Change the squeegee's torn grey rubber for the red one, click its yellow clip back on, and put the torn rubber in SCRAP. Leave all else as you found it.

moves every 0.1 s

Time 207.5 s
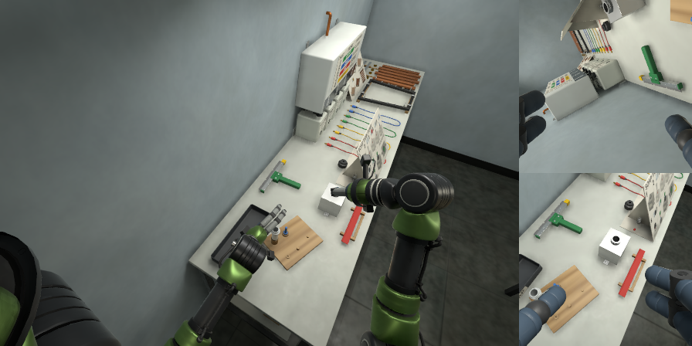C547 R567634358512573567599484499066t500458645i512541646m488541646e567653262 L511680363547532582443582501100t500559646i512442647m488442647e448659246

B500468528
B500461534
R505500497 B500456541
B500451546
B501447551
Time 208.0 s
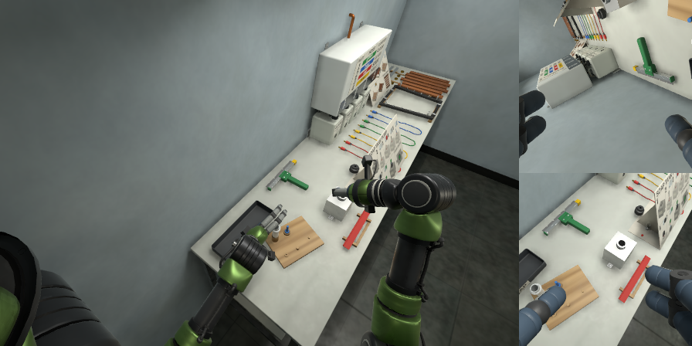C547 R567634359512573567599485499066t500458645i512541646m488541646e565653263 L510679364547532582442582501100t500559646i512442647m488442647e445659248

B502442555
B502438558
B502435561
B502432563
B502430565
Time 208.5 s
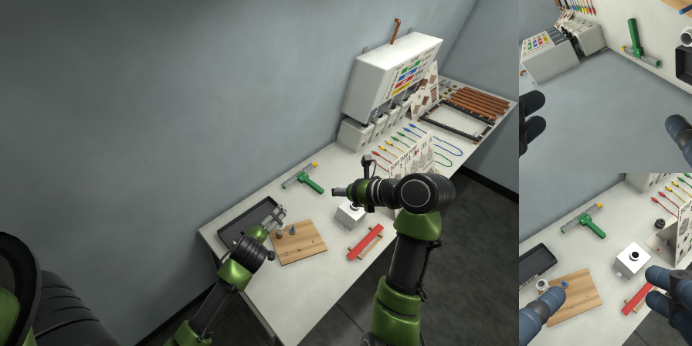C547 R567634359512573567599484499066t500458645i512541646m488541646e565653263 L510679364547532582442582501100t500559646i512442647m488442647e446659247

B502429566
B502430567
B503430566
B502432564
B502434562
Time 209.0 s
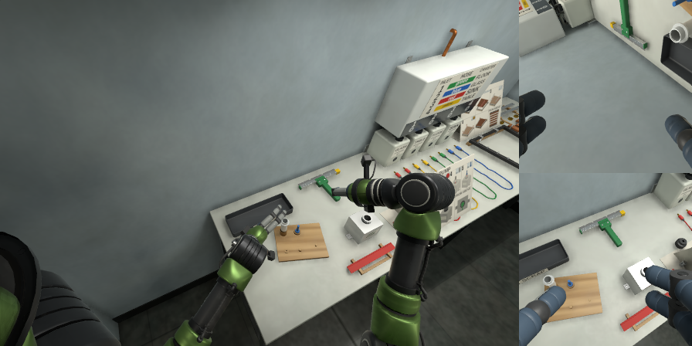C547 R567634359512573567599484499066t500458645i512541646m488541646e565653263 L510680364547532582442582501100t500559646i512442647m488442647e446659248

B502437560
B502440557
B501444552
B500449547
B500454543
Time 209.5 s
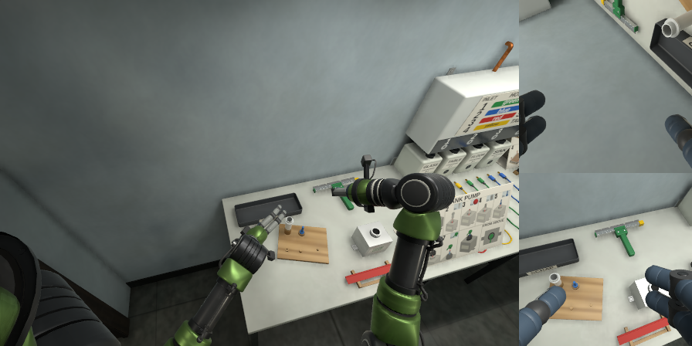C547 R567634359512573567599485499066t500458645i512541646m488541646e564653263 L510680364547532582442581501100t500559646i512442647m488442647e445659247

B500460538
B500467531
B500474524
B500481518
B500488512
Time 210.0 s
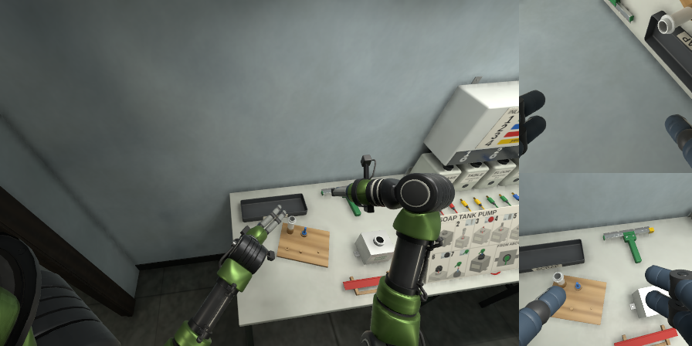C547 R566634359512573567599485499066t500458645i512541646m488541646e564653263 L509680364547532582442581501100t500559646i512442647m488442647e444659247

B500494505
B503495501
B508491500
B514484500
B520476500
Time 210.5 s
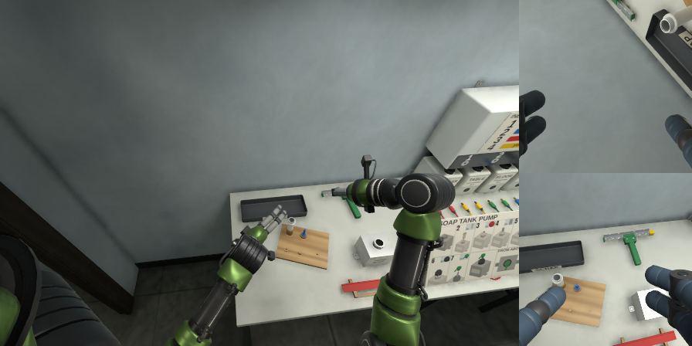C547 R568633359513573567599484499066t500458645i512541646m488541646e568653264 L511679364547531582443582501100t500559646i512442647m488442647e448659248

B525469500
B530462500
B535457499
B539453499
B542450500
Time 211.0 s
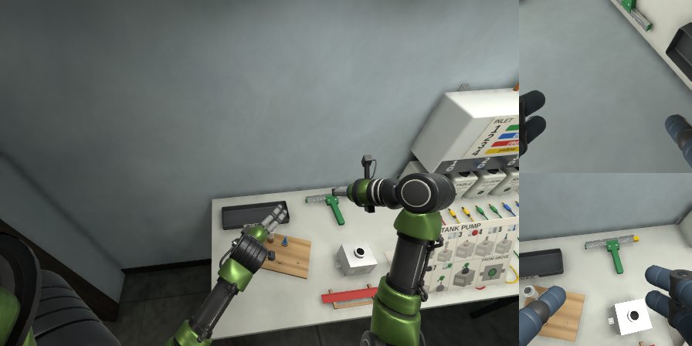C547 R567634359512573567599484499066t500458645i512541646m488541646e565653263 L510679364547532582442582501100t500559646i512442647m488442647e446659248

B544447500
B545444500
B546443499
B547443499
B547444499
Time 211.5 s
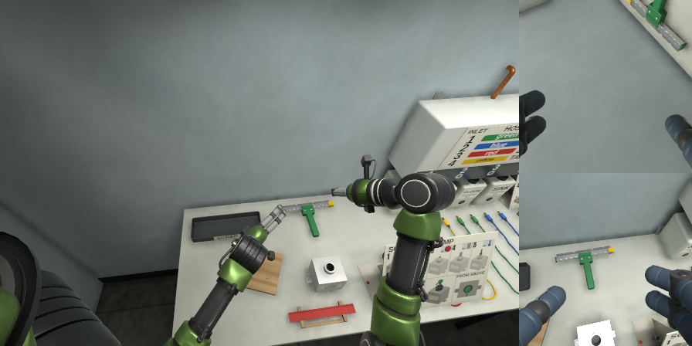C547 R567634359512573567599484499066t500458645i512541646m488541646e565653263 L510680364547532582442582501100t500559646i512442647m488442647e445659247

B545445500
B543447500
B541451500
B537455500
B533460500
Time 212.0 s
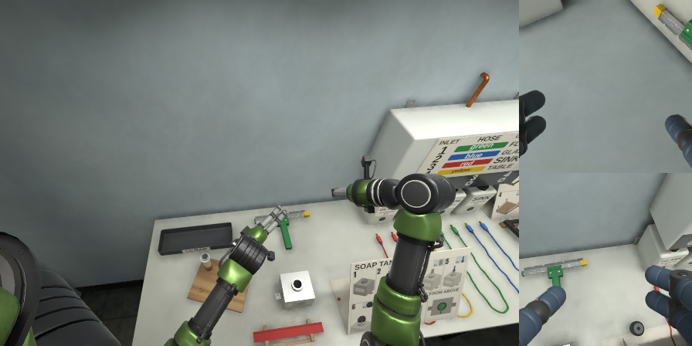C547 R566634358512573567599485499066t500458645i512541646m488541646e564653262 L509680363547532582442581501100t500559646i512442647m488442647e444659246

B528465499
B523472499
B517479500
B512486500
B506493500
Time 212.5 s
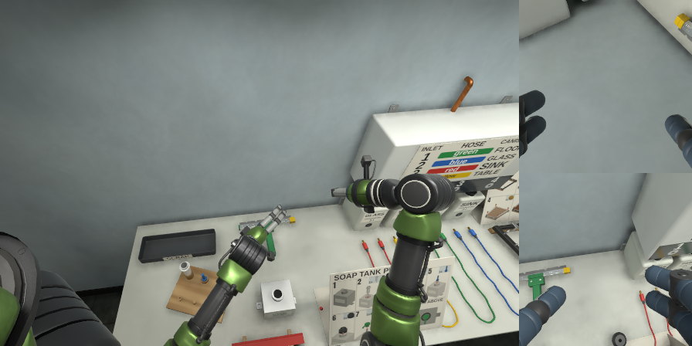C547 R566634358512573567599485499066t500458645i512541646m488541646e563653262 L509680363547532582442581501100t500559646i512442647m488442647e443659246

hold
hold
hold
hold
hold
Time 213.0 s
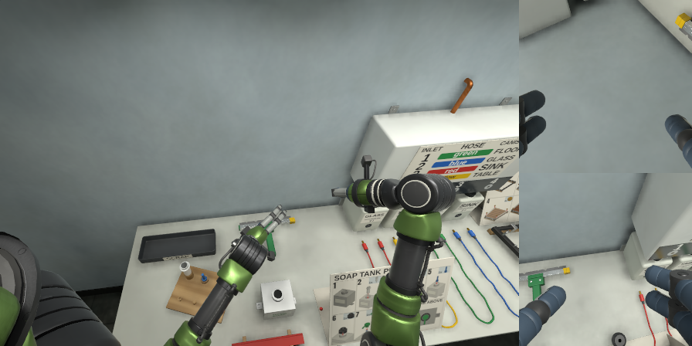C547 R567633358512573567599484499066t500458645i512541646m488541646e566653263 L510679364547532582442582501100t500559646i512442647m488442647e446659247

hold
R501502499 L501502499
R499506498e500507500 L499506498e500507500
R498513497e500515500 L498514498e500515500
R498522498e500523501 L499522498e500523501
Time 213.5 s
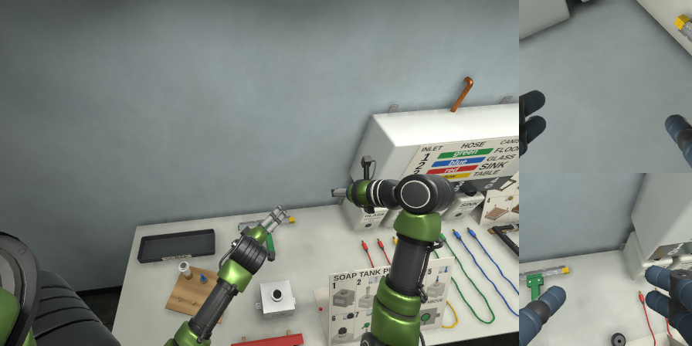C547 R567634358512573567599485499066t500458645i512541646m488541646e565653262 L510680364547532582442582501100t500559646i512442647m488442647e445659247

R499529499e500528499 L499529499e501527501
R500533500e499530497 L500533500e500529501
R500532499e500530498 L500532500e500529500
R500530499e500529499 L500531499e500529500
R500529498e500529500 L500529498e500529500
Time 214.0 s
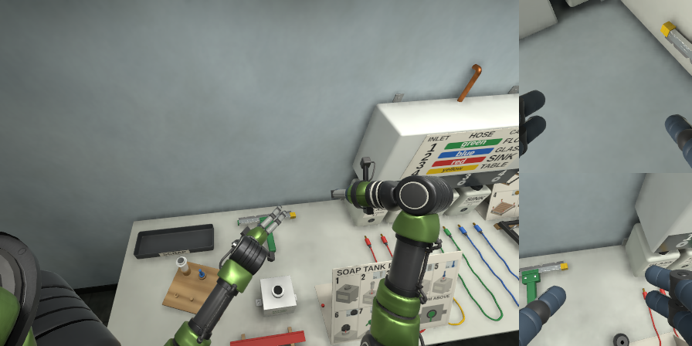C547 R567635358512573567599485499066t500458645i512541646m488541646e565653261 L510681364547532582442582501100t500559646i512442647m488442647e445659247

R499528498e500529500 L500528498e500529501
R500528498e500529501 L500528499e501529501
R500528499e500529501 L500528499e501529501
R500529499e500529501 L500529499e501529501
R500529499e500529501 L499529499e500529500
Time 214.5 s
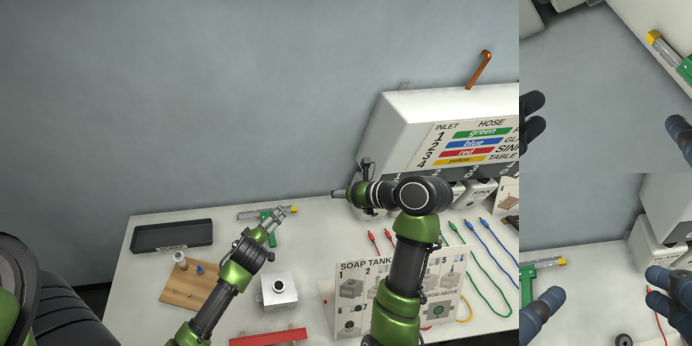C547 R567635358512573567599484499066t500458645i512541646m488541646e565653261 L510681364547532582442582501100t500559646i512442647m488442647e445659247

R499528499e500529501 L499528499e500529500
R499528499e500529501 L499528499e501529501
R499527499e500528502 L500527499e501529501
R500523499e501527504 L500524499e501529501
R500517499e501522506 L500517499e501525502
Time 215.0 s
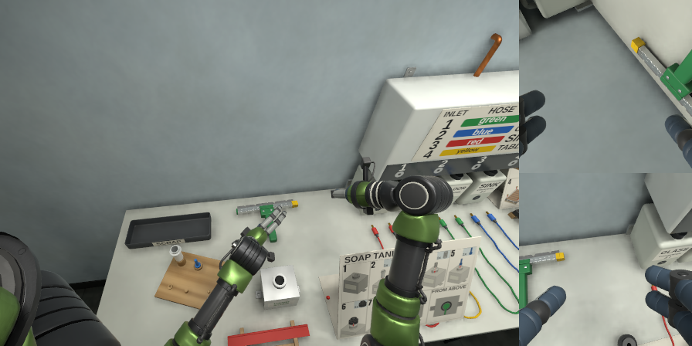C547 R567635358512573567599484499066t500458645i512541646m488541646e565653262 L510681364547532582442582501100t500559646i512442647m488442647e445659247

hold
hold
hold
hold
R498500498502497497500t500502500i500498500m500498500 L500501500499497497500
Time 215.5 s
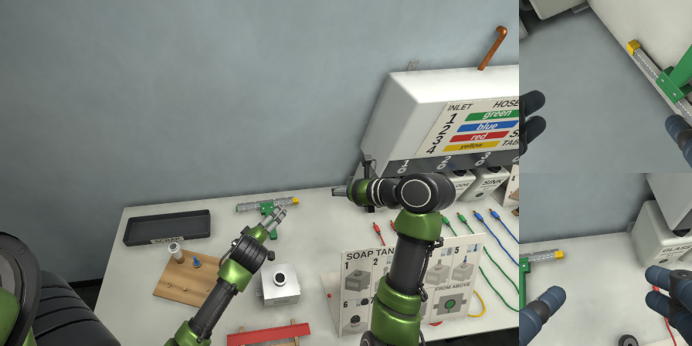C547 R567633358512573567599484499065t500458645i512541646m488541646e565653263 L510679364547532582442582501100t500559646i512442647m488442647e445659247

R497501498505494494500t500503500 L500503502497493494500
R495501498508490490500t500511499i500492499m500492499 L501504505495488490500
R495501498510487488500t500504500i500497500m500497500 L501505506493485487500
R494501498511485486500t500499500i500500501m500500501 L502506507492483485500
R494501499512484485500i500502501m500502501 L502506507492482484500
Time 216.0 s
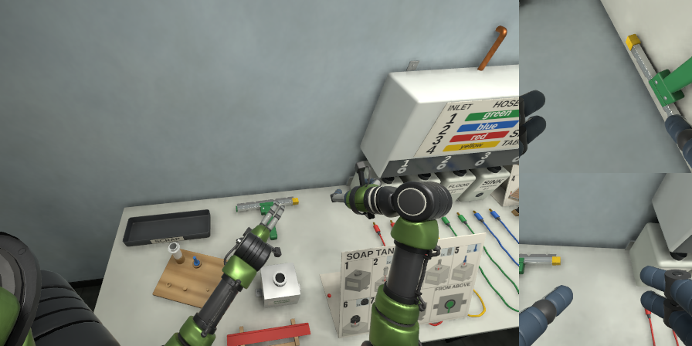C547 R565634358511563577595470511057t500463645i512537647m488537647e564654259 L510681366537532587456589486100t500559646i512442647m488442647e447660250

R494501499512483484500 L502506508492482484500
R494500500513483484500 L501506508492482484500
R494500500512483484500 L501505508492482484500
R494500501512483485500 L502506508492482484500
R495500501512483485500 L502506508492481484500
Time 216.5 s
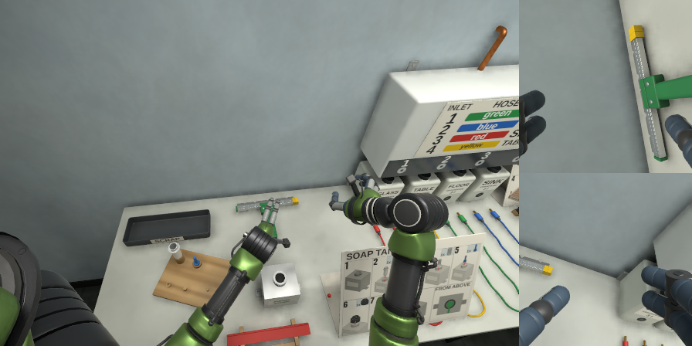C547 R563634359504548588582448525059t500461645i512538647m488538647e563656253 L511684370522535591482593469100t500559646i512442647m488442647e451660255

R495500502511483485500 L502506508492481484500
R495500502511483485500 L501506508492482484500
R495500503511483485500 L501505508492482484500
R495500503511483485500 L501505508492482484500
R496499503511483484500 L502505508492482484500
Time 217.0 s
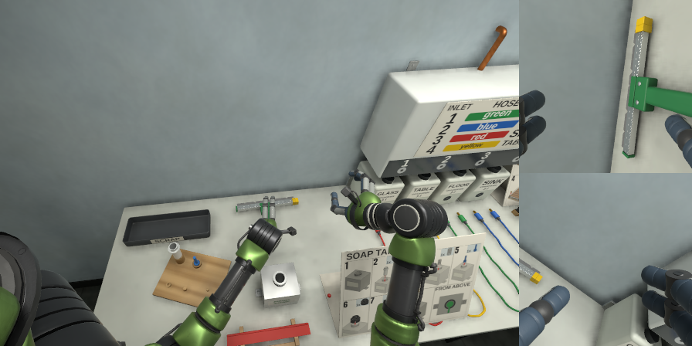C547 R561633361491535593563429532059t500461645i512538647m488538647e562657250 L511686373508542591511590458100t500559646i512442647m488442647e454659260

R496499503511482484500 L502505508492482484500
R496499504511482484500 L502505509491482484500
R496499504511482485500 L501505509491482484500
R496499505510482485500 L501505509492482484500
R496498504510482485500 L501505508492482484500
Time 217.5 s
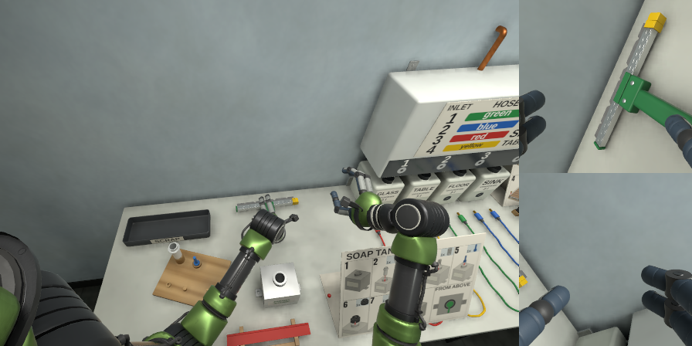C547 R559633363475525594538414533059t500461645i512538647m488538647e563657250 L511689377496552586540579454100t500559646i512442647m488442647e458659266

R495498504510482485500 L501505508492482484500
R495498504510482485500 L501504509492482484500
R495499504510482485500 L501505509492482484500
R496498505509482485500 L501505509492482484500
R496498505509482485500 L501505509492481484500
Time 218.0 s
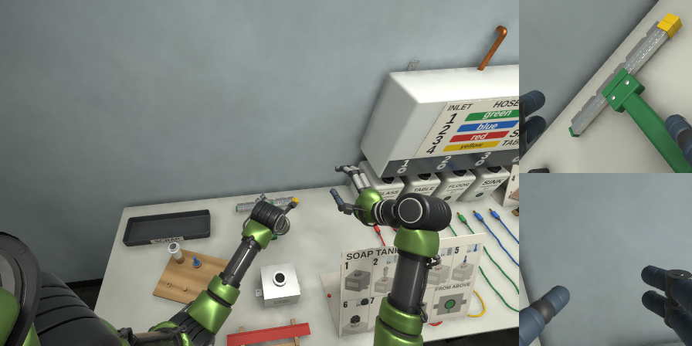C547 R557632365457520588512405527059t500461645i512538647m488538647e564656253 L512691380488562577566563460100t500559646i512442647m488442647e461658271

R496498504509481485500 L501504509492481484500
R496498504509481485500 L501504509492482484500
R496498504509481485500 L500505508492482484500
R495498504509481485500 L500505509492482484500
R495498503509481485500 L500505509492482484500
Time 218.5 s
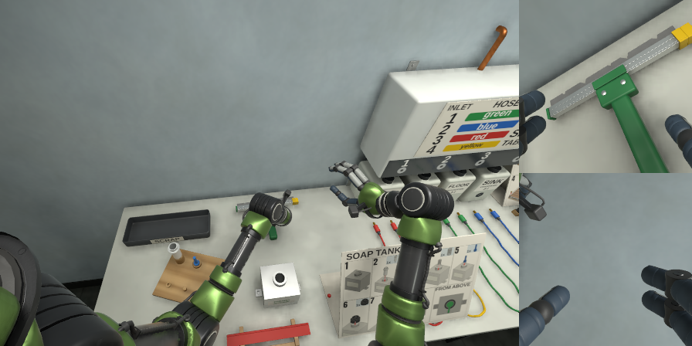C547 R555632366440520577487402515059t500461645i512538647m488538647e566654258 L512694383484573566586543473100t500559646i512442647m488442647e463656276

R495498503508481485500 L500505509492482484500
R495499502508481485500 L500505509492482484500
R494498502508481485500 L500505509492482484500
R494499501508481485500 L500504509492482484500
R494498501508481485500 L500504509492482484500
